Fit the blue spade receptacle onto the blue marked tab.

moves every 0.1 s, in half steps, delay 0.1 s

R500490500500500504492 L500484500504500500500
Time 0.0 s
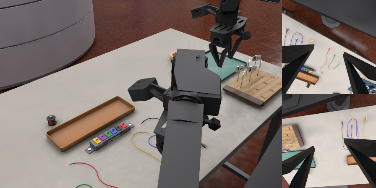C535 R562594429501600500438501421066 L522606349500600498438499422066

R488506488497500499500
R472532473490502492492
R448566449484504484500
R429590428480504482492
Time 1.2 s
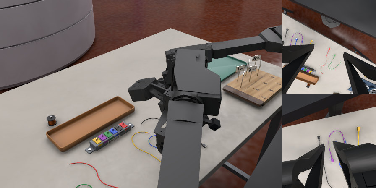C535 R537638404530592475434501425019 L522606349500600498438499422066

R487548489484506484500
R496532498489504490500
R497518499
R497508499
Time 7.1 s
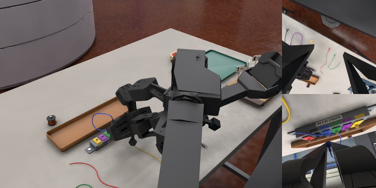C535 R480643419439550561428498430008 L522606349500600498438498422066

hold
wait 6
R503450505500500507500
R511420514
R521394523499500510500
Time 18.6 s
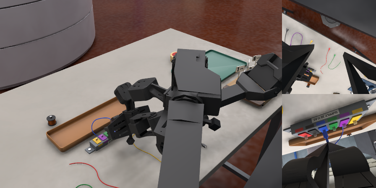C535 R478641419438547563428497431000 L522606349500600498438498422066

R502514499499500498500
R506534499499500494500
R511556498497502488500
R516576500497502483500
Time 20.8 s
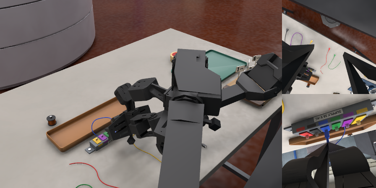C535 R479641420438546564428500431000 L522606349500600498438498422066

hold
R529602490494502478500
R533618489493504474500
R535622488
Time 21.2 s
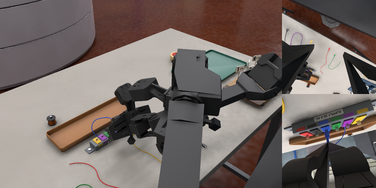C535 R479641420438546564428500430000 L522606349500600498438498422066

hold
hold
R540640490491504470500
R545656489492504467500
R545660489
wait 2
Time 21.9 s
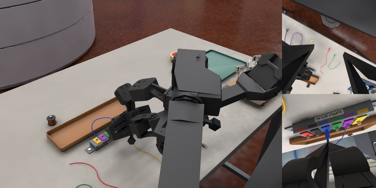C535 R479641420439546564428500431000 L522606349500600498438498422066

R532620488492504475500
R522586487492502484500
R520578486
hold
hold
R517578485493502485500
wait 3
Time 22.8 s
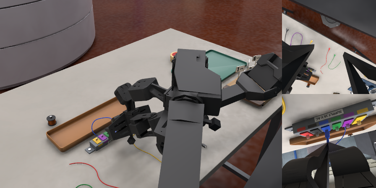C535 R479641420439547564428500431000 L522606349500600498438498422066

R515574482493500485500
R515574482492500486500
R514574480
hold
hold
R513570478
R512568477494498490500
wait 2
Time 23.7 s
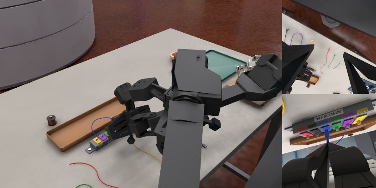C535 R479642420439547564427500431000 L522606349500600498438498422066

hold
hold
hold
R511566475
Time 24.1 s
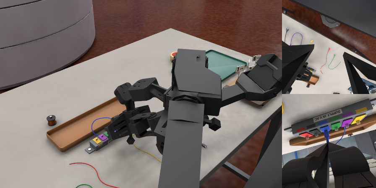C535 R479642420439547564427498431000 L522606349500600498438498422066

R510564473
hold
hold
R511562475494498490500
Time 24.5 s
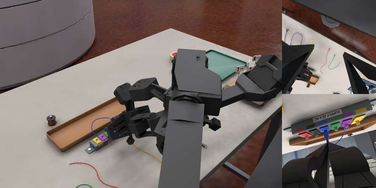C535 R478642420439547564427499431000 L522606349500600498438498422066

hold
R510556478
R504522488496498498500
R499486498499500503514
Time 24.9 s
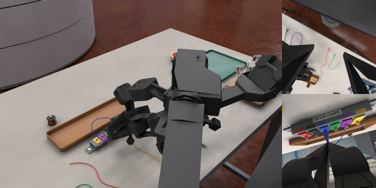C535 R478642420439547564427499431000 L522606349500600498438498422066

R497478499500500504500
hold
R496474500
R497474499
R498480497501498502500
R501486495
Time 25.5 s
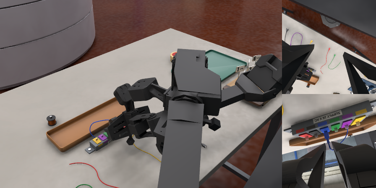C535 R479642420439547564427499431014 L522606349500600498438498422066

R500490493
R499488491501498502500
hold
hold
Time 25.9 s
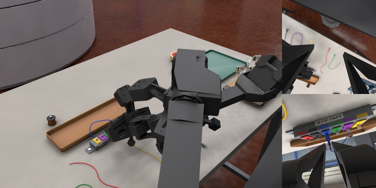C535 R479643420439548564428500431014 L522606349500600498438498422066

R497482495
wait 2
R497478495
R496476493500498504486
hold
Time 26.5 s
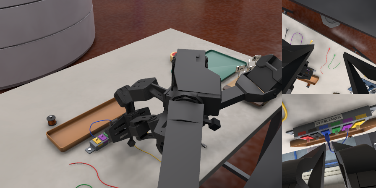C535 R479643419439548564428501431011 L522606349500600498438498422066

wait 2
R496478493
R499490494501498502500
R500508493499500498500
R508534493500500493500
R512558493499500487500
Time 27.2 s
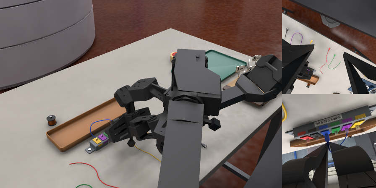C535 R479643419439548563428500431004 L522606349500600498438498422066

R514562492
R514564492
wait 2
R522588494496502481500
R528608492496502477500
R531614493
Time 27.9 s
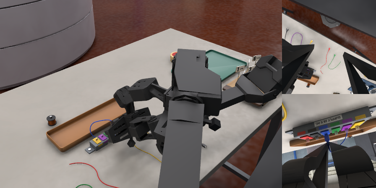C535 R479643419439547564428501430003 L522606349500600498438498422066

hold
hold
R535630493495502473500
R540646492496504470500
R540648492495504468500
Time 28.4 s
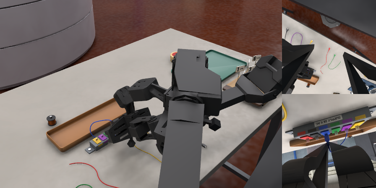C535 R479643419439547564428501430003 L522606349500600498438498422066

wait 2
R517554494496502489500
R498474497499500505500
R490434499498498513500
R486410499501498518500
R486404499
R486404499500498519500
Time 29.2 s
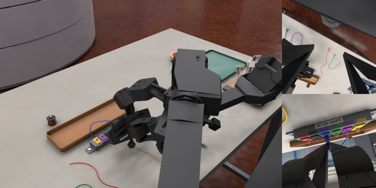C535 R479644419439547564428502430003 L522606349500600498438498422066

hold
hold
R490430499501498513511
R493452497501500509513
R495456496500500507500
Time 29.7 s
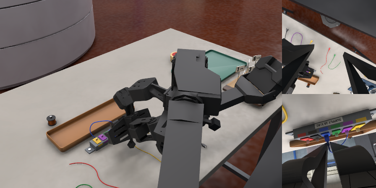C535 R479644419439547564429502430016 L522606349500600498438498422066

R499458494497500507503
R508446481498500508500
R521428469
R535406453497500511500
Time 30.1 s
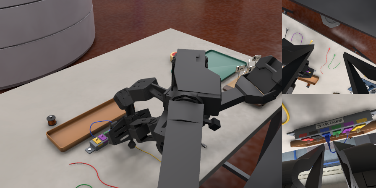C535 R480645419440547564428503431019 L522606349500600498438498422066

R542384442
R545376443497498511500
R542376449
R536388462
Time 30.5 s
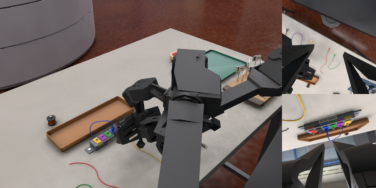C535 R487635410439547564428502430019 L522606349500600498438498422066

R528402476
R518422487
hold
hold
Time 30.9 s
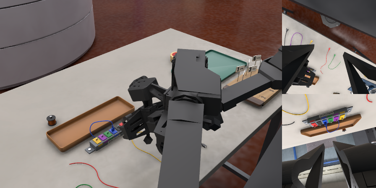C535 R491627406439547564428502430019 L522606349500600498438498422066

hold
hold
hold
hold
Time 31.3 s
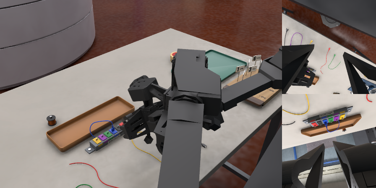C535 R491627406439547564428502430019 L522606349500600498438498422066

hold
hold
hold
hold
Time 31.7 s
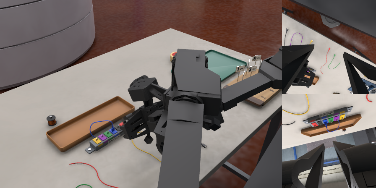C535 R491627406439547564428502430019 L522606349500600498438498422066

done
